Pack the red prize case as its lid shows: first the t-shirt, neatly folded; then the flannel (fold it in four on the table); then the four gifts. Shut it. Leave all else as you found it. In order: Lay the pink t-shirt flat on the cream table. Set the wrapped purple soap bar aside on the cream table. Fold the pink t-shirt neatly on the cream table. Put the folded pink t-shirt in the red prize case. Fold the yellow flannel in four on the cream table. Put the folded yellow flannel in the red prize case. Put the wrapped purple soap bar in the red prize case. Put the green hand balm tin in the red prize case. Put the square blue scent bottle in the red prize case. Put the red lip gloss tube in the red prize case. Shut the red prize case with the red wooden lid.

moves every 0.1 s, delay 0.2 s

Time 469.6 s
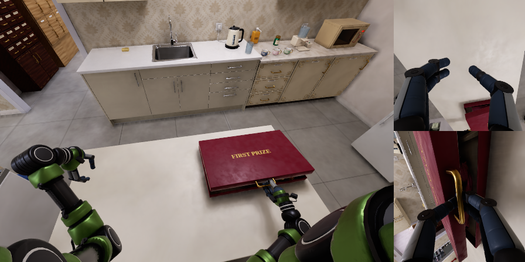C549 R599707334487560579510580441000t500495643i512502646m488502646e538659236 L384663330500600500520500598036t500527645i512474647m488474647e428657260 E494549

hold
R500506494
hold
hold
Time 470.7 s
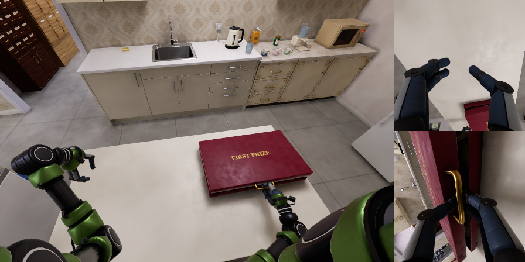C549 R599712333487559580510581442000t500495643i512502646m488502646e540659237 L384663330500600500520500598036t500527645i512474647m488474647e428657261 E494549

R500506492
R500507493501500501500
R500507493
R500508493
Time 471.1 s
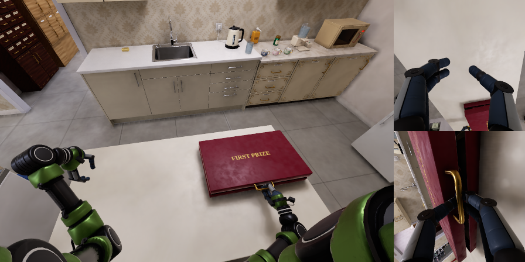C549 R599714332487559580510581442000t500495643i512502646m488502646e540659238 L384663330500600500520500598036t500527645i512474647m488474647e428657260 E494549

R500508493
R500507493
R500506493t500512494i500491496m500491496
R500505493
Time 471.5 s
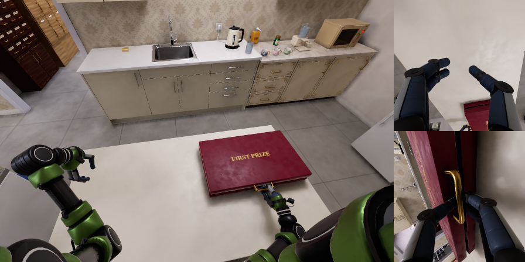C549 R599717332487558581510582443000t500495643i512502646m488502646e541660239 L384663330500600500520500598036t500527645i512474647m488474647e428657260 E494549

R500504493
R500503494
hold
hold
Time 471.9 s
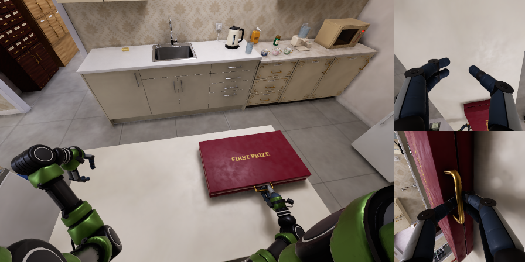C549 R599718332487558581510582443000t500494643i512502646m488502646e542660239 L384663330500600500520500598036t500527645i512474647m488474647e428657260 E494549

hold
R500501494
R500502494
R500502494501500500500
R500502493
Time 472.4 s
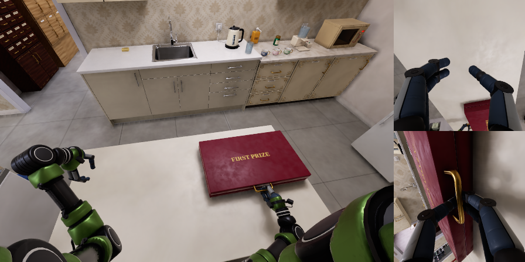C549 R599719332487558581510582443000t500494643i512502646m488502646e542660239 L384663330500600500520500598036t500527645i512474647m488474647e428657260 E494549

R500503493
R500504493
hold
R500505494
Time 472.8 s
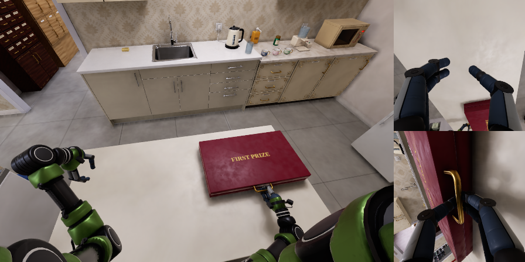C549 R599719332487557581510582444000t500494643i512501646m488501646e543660240 L384663330500600500520500598036t500527645i512474647m488474647e428657260 E494549

hold
hold
Rt500515493i500494497m500491495
Rt500515492
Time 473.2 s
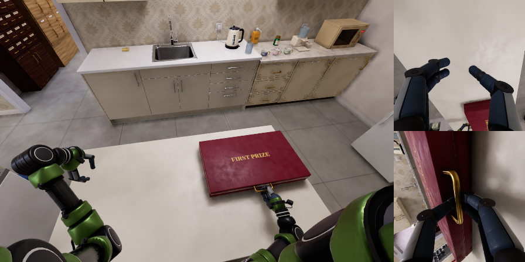C549 R600720332487557581510582444000t500493644i512500646m488500646e543660240 L385663330500600500520500598036t500527645i512474647m488474647e429657261 E494549

hold
Ri500491495
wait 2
R499505495t500508497i500496498m500496498
R499504495t500501500i500501500m500501500
R500503494t500499500i500502500m500502500
R500502495t500498499i500503500m500503500
R500500496t500499499i500504500m500504500
Rt500495499i500513501m500512501
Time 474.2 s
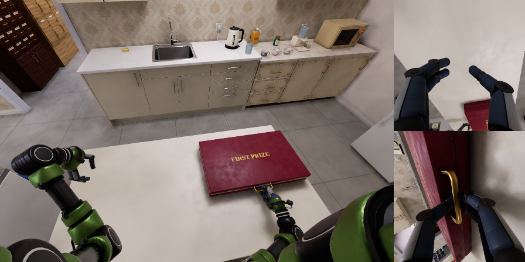C549 R599720332487557581510582444000t500489645i512500646m488500645e543660240 L384663330500600500520500598036t500527645i512474647m488474647e428657261 E494549

R499499497t500488499i500517501m500517501
R499499497t500487500m500515501
Rt500491500
R500498498t500500501i500504500
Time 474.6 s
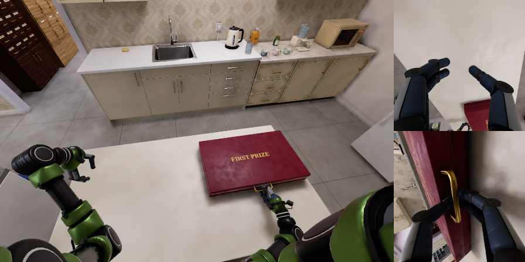C549 R599720331487557581510582444016t500480645i512513646m488513646e542660240 L384662331500600500520500598036t500527645i512474647m488474647e428657261 E494549

Rt500505500i500502500m500502500
hold
Rt500503500
hold
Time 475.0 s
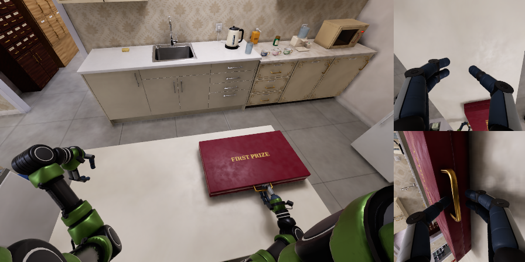C549 R599720331487557581510582444026t500476645i512519646m488519646e542660240 L384662331500600500520500598036t500527645i512474647m488474647e428657262 E494549

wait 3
R501502500
hold
R501502500
hold
hold
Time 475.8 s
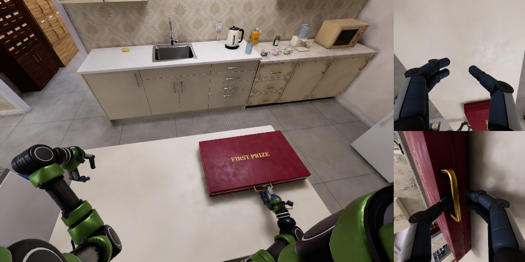C549 R599720331487557581510582444024t500479645i512520646m488520646e542660241 L384662331500600500520500598036t500527645i512474647m488474647e428657261 E494549

hold
R501500498
R501499495
R502496491
R502493487
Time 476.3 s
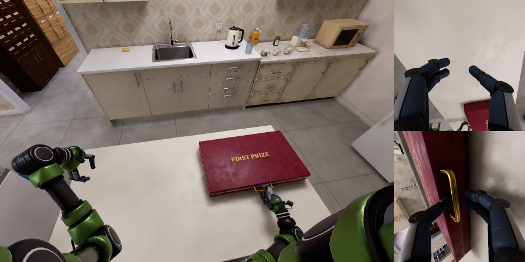C549 R599720331487557581510582444024t500479645i512520646m488520646e542660241 L384662331500600500520500598036t500527645i512474647m488474647e428657261 E494549

R503488484
R504483481
R506476479
R509470479499499500500
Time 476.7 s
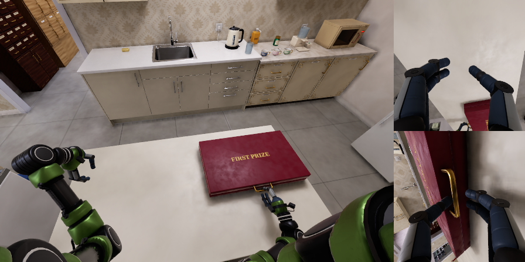C549 R600718327487557581510582444024t500479645i512520646m488520646e540660241 L384662331500600500520500598036t500527645i512474647m488474647e428657261 E494549

R511465481496499500500
R513463485493498499500
R511471490
R507482494
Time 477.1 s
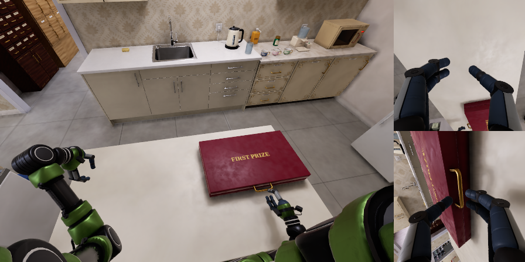C549 R602709321487559580510581442024t500479645i512520646m488520646e536659242 L384663331500600500520500598036t500527645i512474647m488474647e428657262 E494549

hold
hold
hold
hold
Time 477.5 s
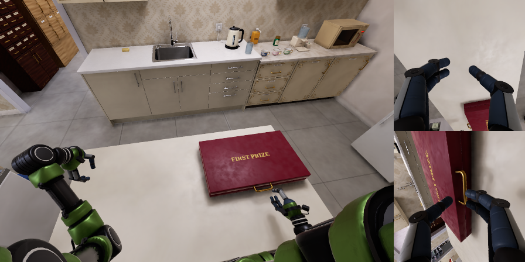C549 R604704320486562577511578439024t500479645i512520646m488520646e535659243 L384663331500600500520500598036t500527645i512474647m488474647e428657262 E494549

R505488500495499499500t500496500i500505500m500505500
R509477501491497498500t500487500i500513500m500513500
R514468503487496497500t500479500i500521500m500521500
R516466504485496496500t500480500i500521500m500521500
R516467505485496496500
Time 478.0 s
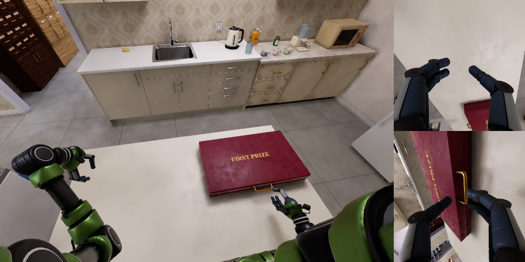C549 R605702320486565575513576436032t500475646i512524647m488524646e535659242 L384663331500600500520500598036t500527645i512474647m488474647e428657262 E494549

R516469506486496497500
R515472507488496497500
R514474507489497498500i500501500m500501500
R513477507490497498500t500499500
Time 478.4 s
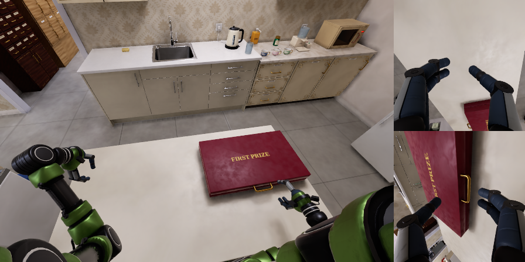C549 R610692321485576563518565426071t500456646i512543647m488543647e540660243 L384662331500600500520500598036t500527645i512474647m488474647e428657262 E494549

R511479506492498498500
R510482505493498498500
R509484505495499499500
R508486504496499499500
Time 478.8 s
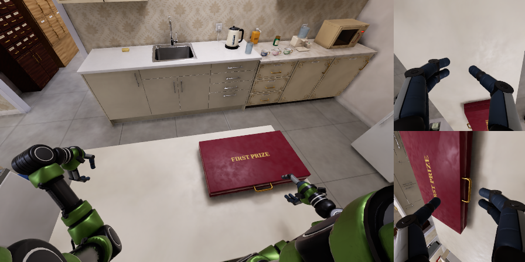C549 R613685323485583554522556420073t500455646i512544647m488544647e548661245 L384662331500600500520500598036t500527645i512474647m488474647e428657261 E494549

R507488504497499499500
R505491502
R504494501
hold
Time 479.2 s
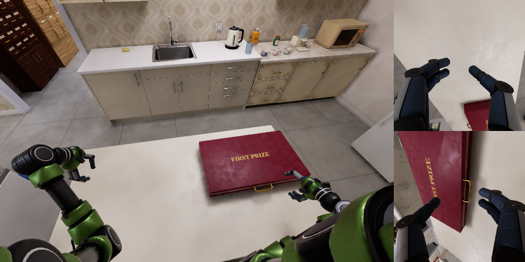C549 R616680325486586549524551417073t500455646i512544647m488544647e553662247 L384662331500600500520500598036t500527645i512474647m488474647e428657261 E494549

hold
hold
hold
hold
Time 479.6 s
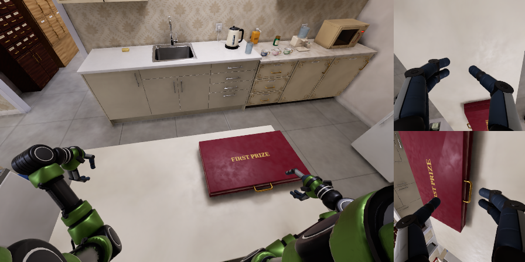C549 R617679325486586548525550417073t500455646i512544647m488544647e554662247 L384662331500600500520500598036t500527645i512474647m488474647e428657261 E494549

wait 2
Rt500492500i500508500m500508500 Lt500509500i500492500m500492500
Rt500490500i500510500m500510500 Lt500517500i500483500m500484500
Lt500524500i500476500m500476500
Lt500522500i500478500m500478500
Lt500514500
hold
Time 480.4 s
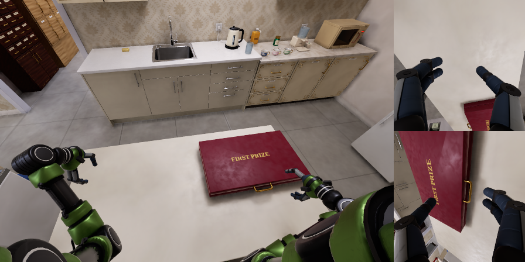C549 R617679325486586548525550417091t500446646i512553647m488553647e554662247 L384662331500600500520500598071t500545646i512457647m488457647e428657261 E494549

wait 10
L502500499
hold
hold
hold
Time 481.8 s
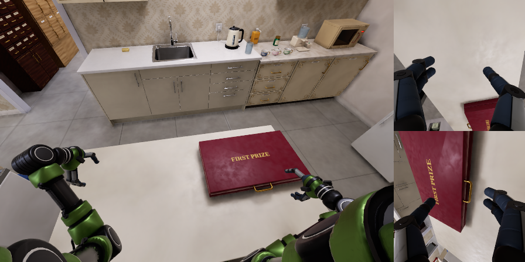C549 R617679325486586548525550417092t500445646i512554647m488554647e554662247 L384662331500600500520500598091t500555646i512447647m488446647e428657261 E494549

hold
hold
hold
hold
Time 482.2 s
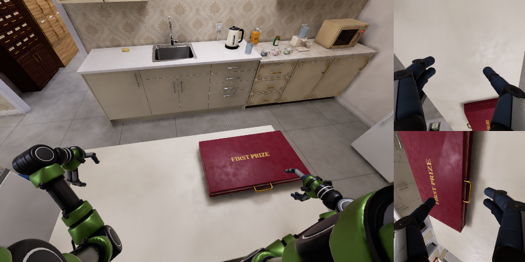C549 R617679325486586548525550417092t500445646i512554647m488554647e554662247 L385663331500600500520500598091t500555646i512447647m488446647e428657261 E494549

hold
hold
hold
hold
